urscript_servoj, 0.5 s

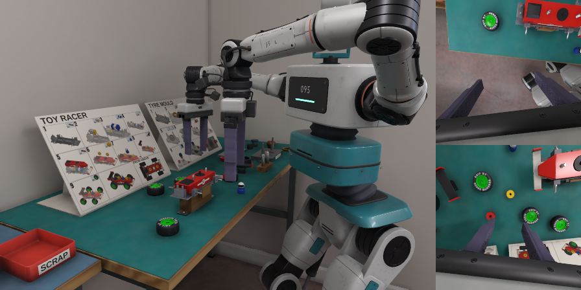R joints 108 56 -102 112 -80 89 -65, 419 -251 118, 0 0 -100, 87 50 0, 63. L joints 125 36 -114 107 116 -81 33, 421 150 169, 0 0 -100, -50 -87 0, 120. Torso joints 300. Base. Camera 684 837 392, -30 -93 -22, -95 30 1
servoj([1.8814, 0.9735, -1.7797, 1.9608, -1.3942, 1.5539, -1.1285]) # right
rq_move(129) # right
servoj([2.1772, 0.6205, -1.9888, 1.8642, 2.0273, -1.4064, 0.5811]) # left
rq_move(16) # left
set_torso([0.300])
set_base([0.000, 0.000, 0.0000])

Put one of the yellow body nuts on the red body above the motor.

servoj([1.8816, 0.9724, -1.7796, 1.9606, -1.3939, 1.5544, -1.1278]) # right
servoj([2.1773, 0.6204, -1.9882, 1.8662, 2.0267, -1.4050, 0.5834]) # left
set_base([0.000, 0.000, -0.2854])
